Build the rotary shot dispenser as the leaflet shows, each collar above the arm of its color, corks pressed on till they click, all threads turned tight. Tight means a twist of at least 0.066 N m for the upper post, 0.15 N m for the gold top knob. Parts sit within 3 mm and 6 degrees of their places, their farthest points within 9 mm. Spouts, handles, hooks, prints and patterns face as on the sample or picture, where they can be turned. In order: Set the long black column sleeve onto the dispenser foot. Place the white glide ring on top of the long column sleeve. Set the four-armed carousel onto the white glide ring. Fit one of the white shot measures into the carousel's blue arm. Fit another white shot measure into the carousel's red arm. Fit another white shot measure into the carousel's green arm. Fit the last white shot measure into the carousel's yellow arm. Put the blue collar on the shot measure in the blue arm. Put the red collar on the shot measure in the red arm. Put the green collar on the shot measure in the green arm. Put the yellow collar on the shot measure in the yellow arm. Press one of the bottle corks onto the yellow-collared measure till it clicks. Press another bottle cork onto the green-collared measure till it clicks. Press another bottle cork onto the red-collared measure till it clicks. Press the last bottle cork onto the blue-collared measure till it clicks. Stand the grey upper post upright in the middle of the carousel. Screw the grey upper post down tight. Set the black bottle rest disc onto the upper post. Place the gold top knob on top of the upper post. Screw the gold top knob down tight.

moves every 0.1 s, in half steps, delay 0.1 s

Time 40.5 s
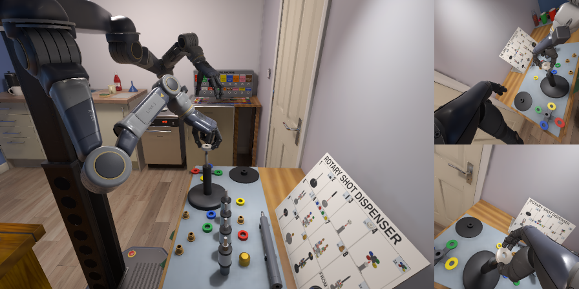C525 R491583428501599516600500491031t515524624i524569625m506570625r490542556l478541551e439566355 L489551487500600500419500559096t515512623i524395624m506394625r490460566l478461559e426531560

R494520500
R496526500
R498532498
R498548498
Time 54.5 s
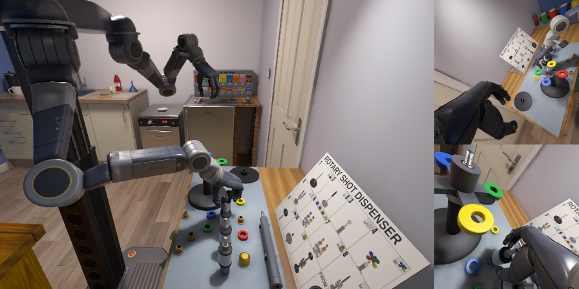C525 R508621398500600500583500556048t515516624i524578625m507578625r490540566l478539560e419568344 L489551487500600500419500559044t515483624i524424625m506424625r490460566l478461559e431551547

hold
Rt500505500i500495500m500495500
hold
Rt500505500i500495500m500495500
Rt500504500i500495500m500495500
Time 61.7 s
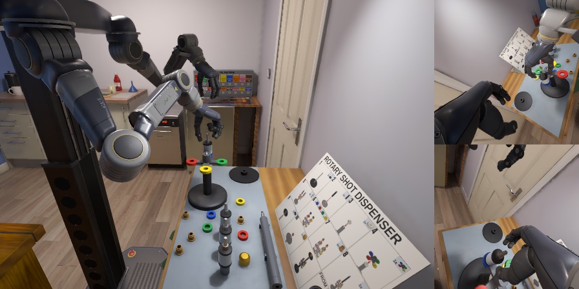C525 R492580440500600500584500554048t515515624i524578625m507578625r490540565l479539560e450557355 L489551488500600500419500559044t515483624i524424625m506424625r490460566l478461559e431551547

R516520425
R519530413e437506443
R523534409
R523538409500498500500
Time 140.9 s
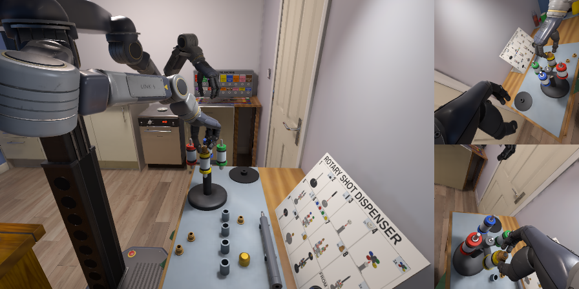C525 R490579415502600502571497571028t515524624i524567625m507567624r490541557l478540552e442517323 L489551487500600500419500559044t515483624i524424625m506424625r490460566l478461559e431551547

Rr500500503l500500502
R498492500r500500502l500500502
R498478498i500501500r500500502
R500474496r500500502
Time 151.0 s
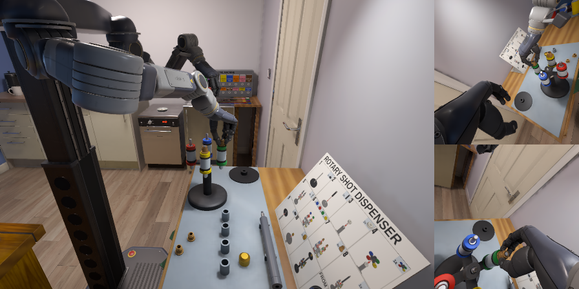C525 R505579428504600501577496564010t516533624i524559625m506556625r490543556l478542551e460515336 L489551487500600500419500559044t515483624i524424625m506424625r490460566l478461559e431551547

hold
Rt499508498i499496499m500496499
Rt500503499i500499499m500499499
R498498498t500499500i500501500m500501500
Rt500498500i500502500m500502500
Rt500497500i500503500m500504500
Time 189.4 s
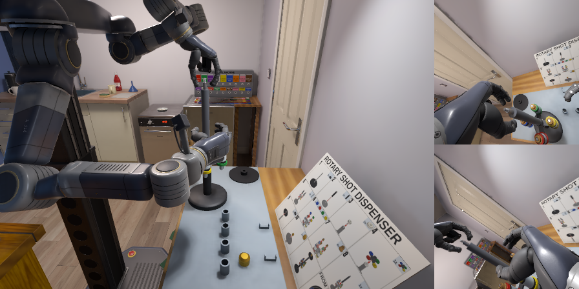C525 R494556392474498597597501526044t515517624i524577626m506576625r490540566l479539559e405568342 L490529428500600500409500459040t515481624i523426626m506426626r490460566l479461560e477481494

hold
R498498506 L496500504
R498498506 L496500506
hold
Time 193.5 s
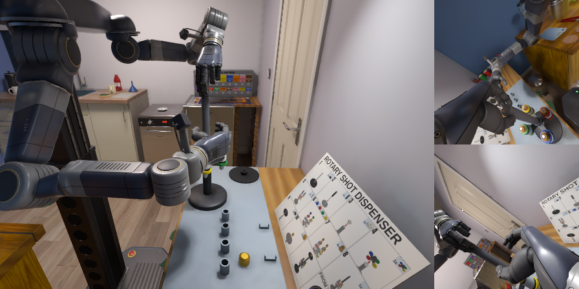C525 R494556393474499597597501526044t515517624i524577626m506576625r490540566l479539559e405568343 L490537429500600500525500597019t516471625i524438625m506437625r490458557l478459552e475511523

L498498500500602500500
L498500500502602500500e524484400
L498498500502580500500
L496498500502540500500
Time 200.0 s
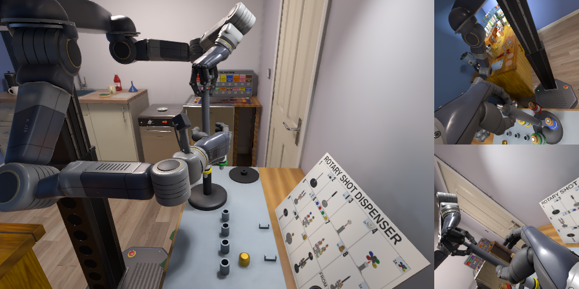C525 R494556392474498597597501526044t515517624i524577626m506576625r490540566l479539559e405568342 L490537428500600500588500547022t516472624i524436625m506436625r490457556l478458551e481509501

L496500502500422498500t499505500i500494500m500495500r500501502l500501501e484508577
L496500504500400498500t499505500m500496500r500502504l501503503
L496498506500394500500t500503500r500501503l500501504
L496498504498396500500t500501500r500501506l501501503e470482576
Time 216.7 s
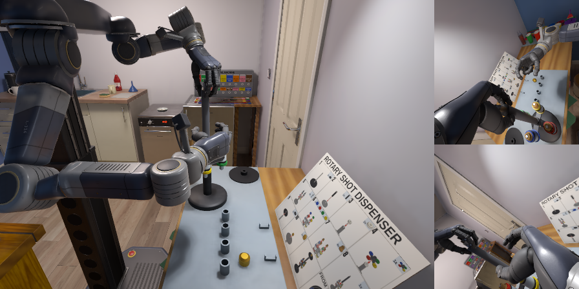C525 R494555393474499597597501526044t515517624i524577626m506576625r490540566l479539559e405568342 L490538428499600501433499574019t516470624i523438625m507434624r490460560l479461554e472494526

L502498500498590500500
L502498500498594500500
L502500500500598500500e523540453
L502500498500600500500t498490497r499499499l500499499
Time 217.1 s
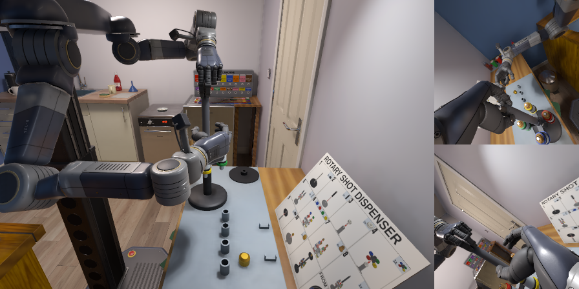C525 R494555393474499597597501526044t515517624i524577626m506576625r490540566l479539559e405568342 L490537429500600501495499600019t516470624i524438625m507435625r490459557l479460552e473508526

L500498498500602502500
L500500498500604502500e529496408
L500500496500602502500r500498499
L498498496500582502500
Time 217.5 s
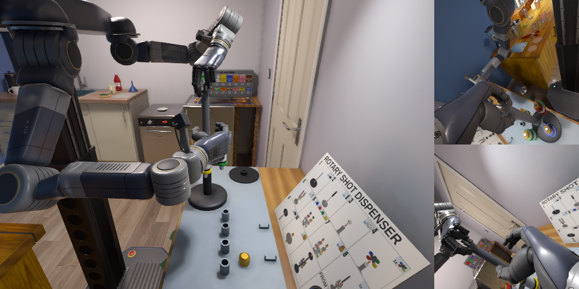C525 R494555393474499597597501526044t515517624i524577626m506576625r490540566l479539559e405569342 L490538429501600500566499575019t516470624i524438625m507435625r490458556l478459551e479511511

L496498496500544502500
hold
hold
L496498502500500500500
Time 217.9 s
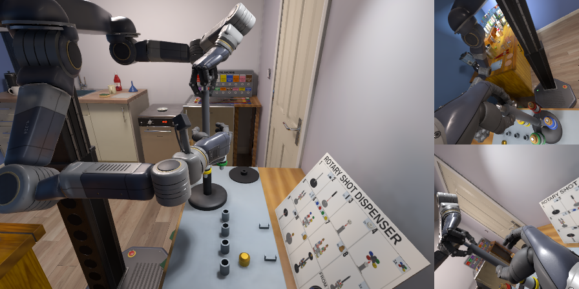C525 R494556393474499597597501526044t515517624i524577626m506576625r490540566l479539559e405569342 L490537429500600500589500545019t516470624i524438625m507435625r490457556l478459551e481510500

hold
hold
hold
L498498496t498491498
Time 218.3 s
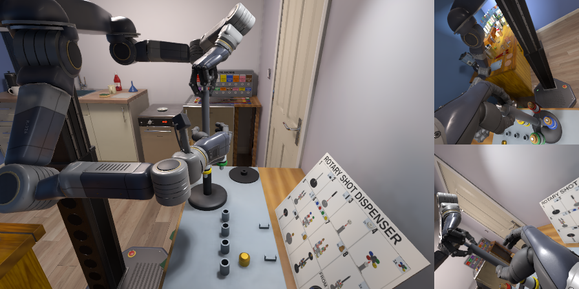C525 R494556393474499597597501526044t515517624i524577626m506576625r490540566l479539559e405569342 L490537429500600500589500545019t516469624i524437625m507434625r490457556l478459551e481510500

L498498494500496500500t499496499i500502500m500502500e502486498
L498498494500486500500t500501500i500499500m500499500e499482514
L496498496500472500500t500502500i500498500m500498500
L496500498500440500500t500502500i500497500m500496500e489500559
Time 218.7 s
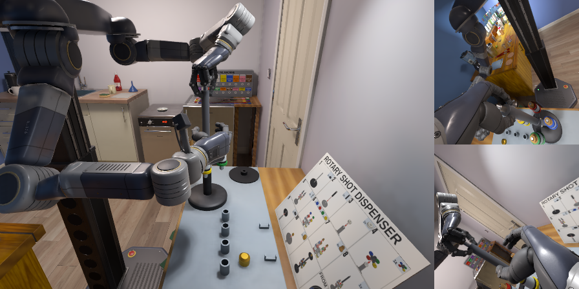C525 R494555393474499597597501526044t515517624i524577626m506576625r490540566l479539559e405569342 L491537429500600500587500549020t516471624i524437626m507434625r490457556l478459551e481508502

Re504500498 L496500500500408500500t500503500i500496500m500495500e481514581
L496498504500394500500t499505500i500494500m500495500r500501502l500501502
L496498504498394500500t499505499m500498500r500502506l500502505e471492584
L496498502498398500500t499503500r500501504l500501504
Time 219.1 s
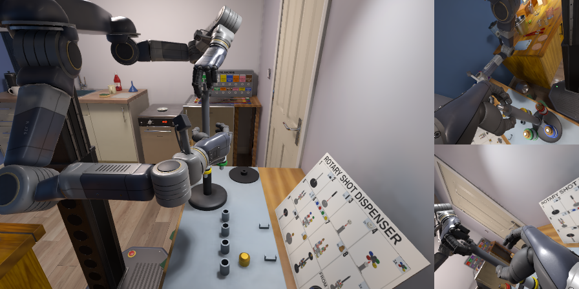C525 R494556392474498597597501526044t515517624i524577626m506576625r490540566l479539559e405569342 L491538428501600501544499590029t516475625i524432626m507429625r490457556l478459551e477510517

L496498502498402500500r500503504
L496498500498404500500r500502504l501500502e478440531
L498500498500408500500
L498500498500410502500
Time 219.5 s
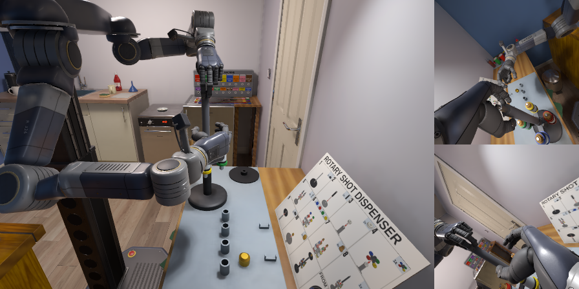C525 R494555393474499597597501526044t515517624i524577626m506576625r490540566l479539559e405569342 L490537428501600501471500596034t515478625i524429626m507429625r490460562l478460556e471500529

L496500500498410502500r500500502l500500502e510464467
L496498500498410500500e529504444
L498498500500402500500r500499501l500500502
L498500502500396500500r500499501
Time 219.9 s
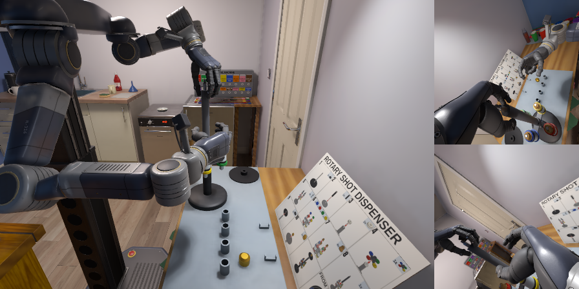C525 R494555392474499597597501526044t515517624i524577626m506576625r490540566l479539559e405568342 L490538428500600500417500556034t515478625i524429626m507429625r490461565l478460558e473492522

L498498500500392500500e518462393
L498498500502392500500e510464387
L496500502502392500500e502472390
L496500502502398500500e495474406
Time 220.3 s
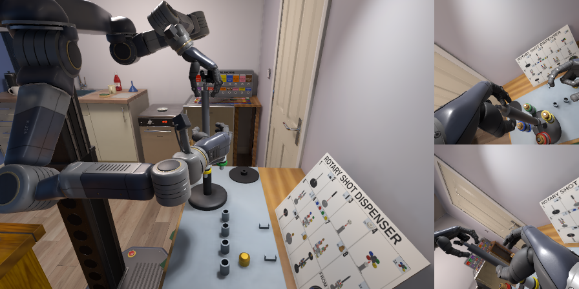C525 R494556392474498597597501526044t515517624i524577626m506576625r490540566l479539559e405568342 L491537428500600500402500481034t515478625i524429626m507429625r490460566l478460559e477484500

L496498502502436500500
L496498504500478500500
hold
hold
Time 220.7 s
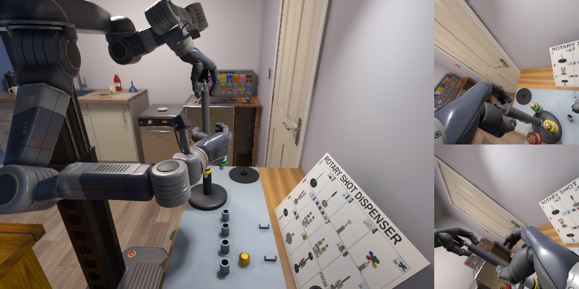C525 R494556392474498597597501526044t515517624i524577626m506576625r490540566l479539559e405568342 L490537428501600500422501437034t515478625i524429626m507429625r490460566l478460559e477481487

hold
hold
Lt500491500i500506500m500508501
Lt500489500m500511501
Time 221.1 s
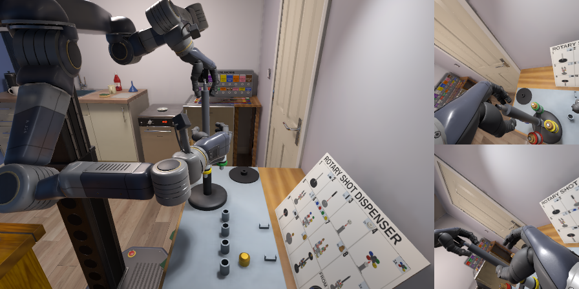C525 R494556393474498597597501526044t515517624i524577626m506576625r490540566l479539559e405568342 L490537428500600500422500437034t515478625i524429626m507429625r490460566l478460559e477481488

Lt500494500i500506500m500507500
L498498504500502500500t500495500i500506500m500501499
L496498502500504500500t500496498i499502499m499504498
L496500502500508500500t501492498i499503499m499506498r500500498l501500498
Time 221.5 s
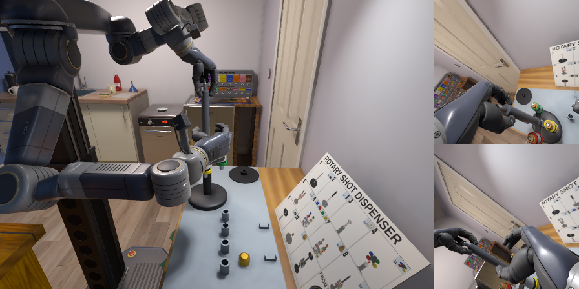C525 R494556392474498597597501526044t515517624i524577626m506576625r490540566l479539559e405568342 L490537428500600500422500438021t515472625i524436626m507435626r490460566l478460559e477481488

L498500502500530500500t500494498i499502499m500505499r500500497e497492524
L498498502500554500500l501500497
L496498504498576500500r500500497
L496500504498592500500r500500497l500500498
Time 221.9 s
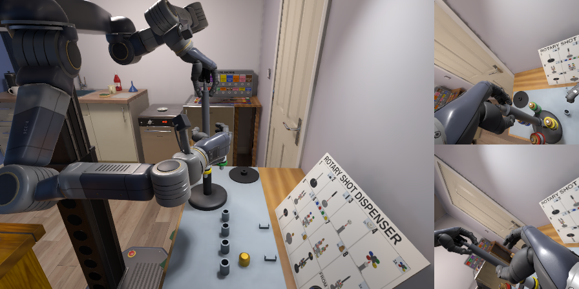C525 R494556392474498597597501526044t515517624i524577626m506576625r490540566l479539559e405568342 L490538428500600501410500457020t515471624i524436625m506435626r490460564l479460557e476480493

L498500502500598500500e500544600
L498498502500598500500t501493498m499505498r500500497l500500498
L498498502500598500500t501491498i500503499l500499498
L498500502500598500500r500499497l500499498e483562583
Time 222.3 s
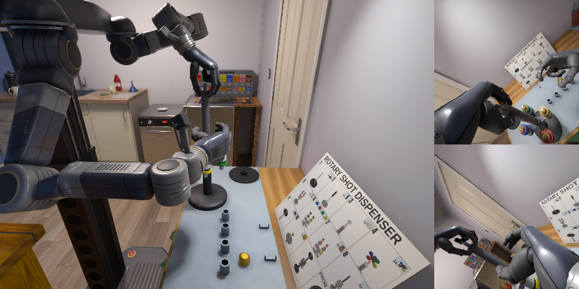C525 R494556393474499597597501526044t515517624i524577626m506576625r490540566l479539559e405568342 L490538428500600500404500526020t515471624i524437625m507436626r490460561l479460555e475487513

L498498502500596500500l500499498
L498498502498592500500t500491497r500499498l500499498e488564541
L498500500498590500500
L500498500500590500500
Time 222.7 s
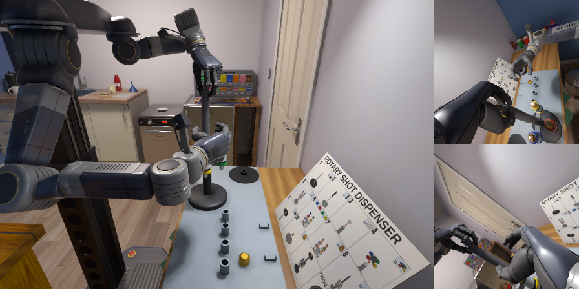C525 R494556393474499597597501526044t515517624i524577626m506576625r490540566l479539559e405568342 L490538428500600501445500584019t516471624i524437625m506436625r490459558l478459552e472501527

L500498500500594500500t499491498r499499499
L498498498500598500500e521540453
L498500498500600502500
L498500498502600502500t498491498r500498499e528500426
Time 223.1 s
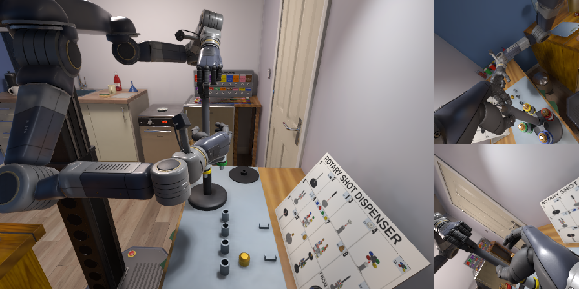C525 R494555393474499597597501526044t515517624i524577626m506576625r490540566l479539559e405568342 L490538428501600500512500599019t516471624i524437625m506436625r490458557l478458551e475512523

L496500498502592500500e524484429
L496498498500578500500
L496498498502560500500
L496498498502546500500e509484453
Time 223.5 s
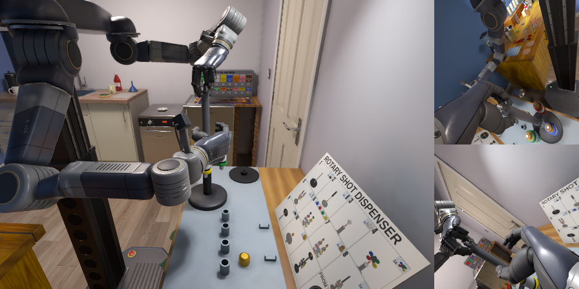C525 R494555393474499597597501526044t515517624i524577626m506576625r490540566l479539559e405568342 L491538428500600499571500570019t516471624i524437625m506436625r490457556l478458551e479512509

L496498498502536500500
L496498498502526500500t497491498i499503499m501503499
L496498498502516502500
hold
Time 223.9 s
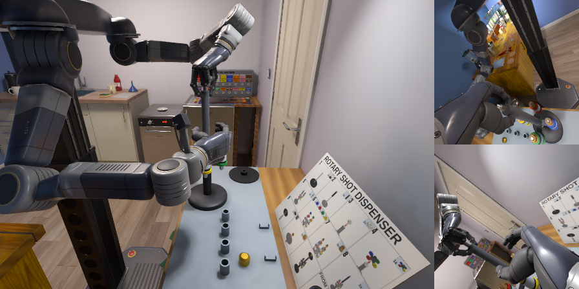C525 R494555393474499597597501526044t515517624i524577626m506576625r490540566l479539559e405569342 L491538428500600499588500548019t516470624i524436625m506436625r490457556l478458551e481510501

hold
Lt498494498i499503499m500503499
L496500498502498498500t500498500i500501500m500501500
L496500498502488498500t500501500i500499500m500499500
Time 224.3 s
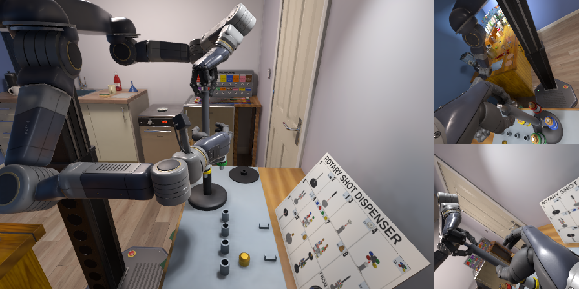C525 R494556393474499597597501526044t515517624i524577626m506576625r490540566l479539559e405569342 L491538428499600500589501546020t515470625i524436625m507436626r490457556l478458551e481510500

L496498500502472500500t500502500i500497500m500498500
L496498502500440500500t500503500i500496500m500496500e491508555
L496500502500412500500t500504500i500495500m500495500
L494500506500398500500t500506500i500496500m500494500r500500503l500502504e475504588
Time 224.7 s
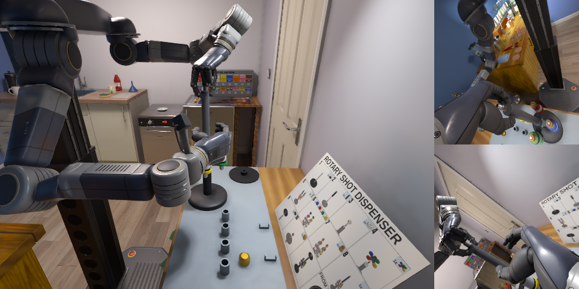C525 R494556392474498597597501526044t515517624i524577626m506576625r490540566l479539559e405569342 L491538428500600500575500566025t515473625i524433625m507434626r490457556l478458551e480511507

L494498506500396500500t500504500i500497500m500496500r500502506l500501503e471486584
L494498502500398500500r500504505l501502504
L496498500498400500500r500502505l501501504e475460552
L498498498498406500500r500499503l501501504
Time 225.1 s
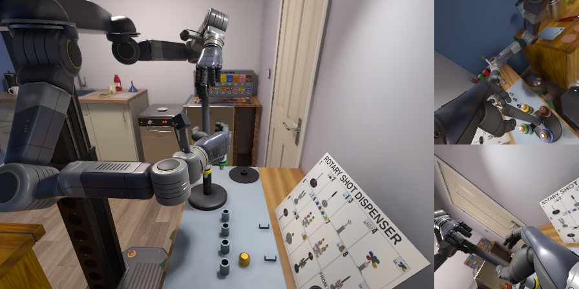C525 R494555393474499597597501526044t515517624i524577626m506576625r490540566l479539559e405568342 L490538428500600501508499600035t515478625i524429625m507428626r490459561l478460555e474508524

L498500498498410500500r500499503l500500504e485432517
L498500500500412500500r500500502l500500502
L496498502500410502500e510460467
L496498500498408500500r500501501e527496442
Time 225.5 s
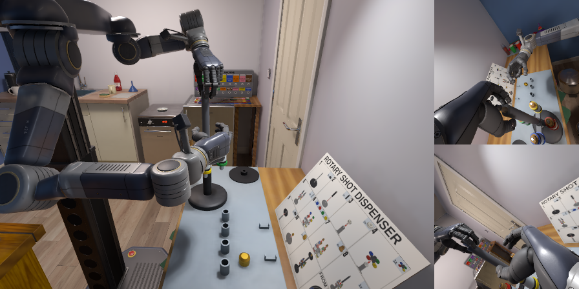C525 R494556393474498597597501526044t515517624i524577626m506576625r490540566l479539559e405568342 L491538428500600501443500582035t515478625i524429625m507428626r490459565l479461559e471494528

L498500500498402500500
L498500500500396500500
L498498500502394500500e518452391
L496498500502408500500e509460403
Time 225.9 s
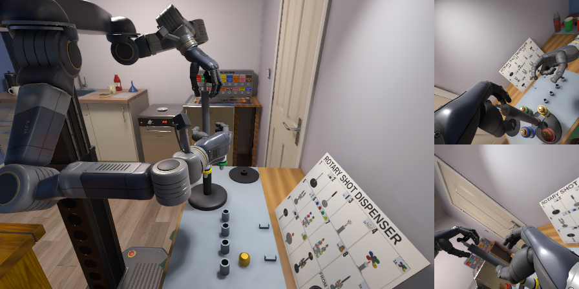C525 R494556393474499597597501526044t515517624i524577626m506576625r490540566l479539559e405569342 L490538428500600500403500523035t515478625i524429625m507428626r490460566l479461559e476489512

L496498500500446500500
hold
hold
hold
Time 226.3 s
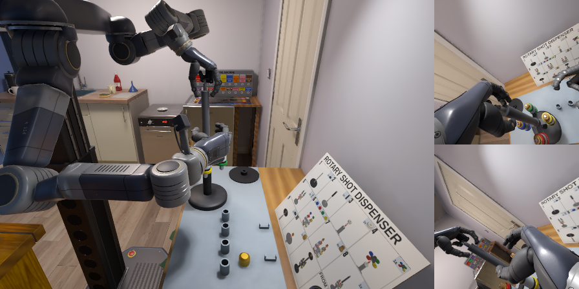C525 R494556392474498597597501526044t515517624i524577626m506576625r490540566l479539559e405568342 L490538427501600500402501479035t515478625i524429625m507428626r490460566l479461559e477484500

hold
Lt500496499i500501500m499503499
Lt500493499i500510500m499511499
Li500511500
